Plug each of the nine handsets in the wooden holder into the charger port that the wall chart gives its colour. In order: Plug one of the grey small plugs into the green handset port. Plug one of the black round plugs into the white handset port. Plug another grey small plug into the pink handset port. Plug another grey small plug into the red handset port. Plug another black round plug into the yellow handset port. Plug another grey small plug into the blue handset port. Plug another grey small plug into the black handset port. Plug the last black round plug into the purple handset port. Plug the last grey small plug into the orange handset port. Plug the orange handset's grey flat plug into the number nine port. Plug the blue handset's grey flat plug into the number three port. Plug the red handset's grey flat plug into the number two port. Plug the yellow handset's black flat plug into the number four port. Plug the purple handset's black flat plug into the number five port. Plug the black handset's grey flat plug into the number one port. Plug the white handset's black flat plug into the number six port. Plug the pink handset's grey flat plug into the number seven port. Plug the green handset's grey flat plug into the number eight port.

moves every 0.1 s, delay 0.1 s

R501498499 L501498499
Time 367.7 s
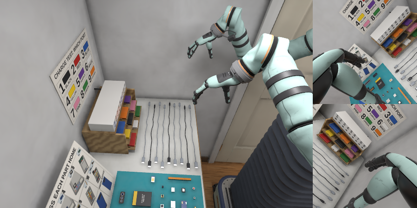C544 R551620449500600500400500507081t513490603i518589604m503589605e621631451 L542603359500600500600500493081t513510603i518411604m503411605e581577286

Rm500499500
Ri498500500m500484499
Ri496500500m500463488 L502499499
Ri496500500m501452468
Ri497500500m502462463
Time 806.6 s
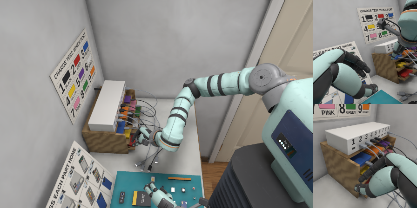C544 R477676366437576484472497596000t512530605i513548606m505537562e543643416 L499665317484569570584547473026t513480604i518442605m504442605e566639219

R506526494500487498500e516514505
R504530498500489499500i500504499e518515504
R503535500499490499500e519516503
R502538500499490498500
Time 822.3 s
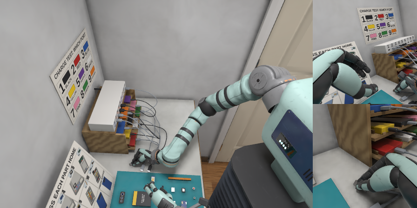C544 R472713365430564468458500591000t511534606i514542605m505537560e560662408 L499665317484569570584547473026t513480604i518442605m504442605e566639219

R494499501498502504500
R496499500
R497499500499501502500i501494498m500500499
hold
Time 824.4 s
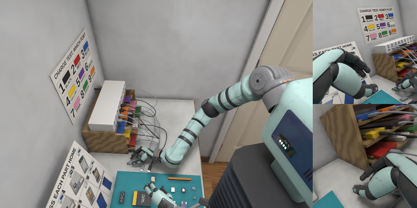C544 R472710367419550468463500593007t512526604i513553605m505537563e564664408 L499665317484569570584547473026t513480604i518442605m504442605e566639219

R501499500t500498500i500502500
R501501501t500497500i500503500
R501503502
R500503502
R500503502
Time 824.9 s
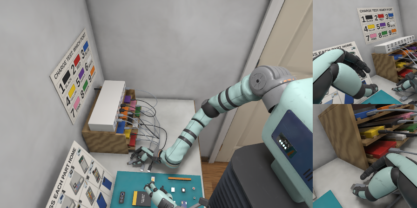C544 R472711368419550468463500593011t512523604i513555605m505537563e564664408 L499665317484569570584547473026t513480604i518442605m504442605e566639219

R501503501
R501503501
R501503500
R501502500
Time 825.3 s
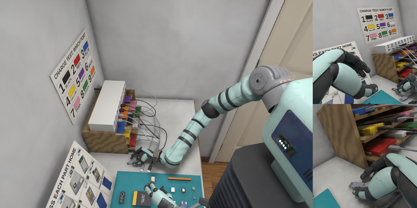C544 R472714368419550468463500593011t512523604i513556605m505537563e564664407 L499665317484569570584547473026t513480604i518442605m504442605e566639219

R501502500
R501502500
R501502500
R501502500
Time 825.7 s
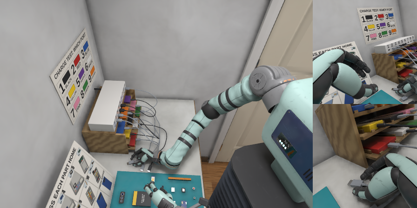C544 R472715369419550468463500593011t513523604i513556605m505537563e564665407 L499665317484569570584547473026t513480604i518442605m504442605e566639219

R501502500
R500498500i499501500
Rt498499500
hold
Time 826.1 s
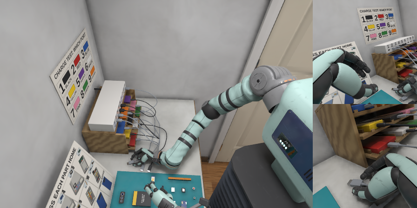C544 R472715369419550468463500593011t513523604i513556605m505537563e564665406 L499665317484569570584547473026t513480604i518442605m504442605e566639219

hold
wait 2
Rt499504500i500496500
R501500500
Rt499505500i500495500
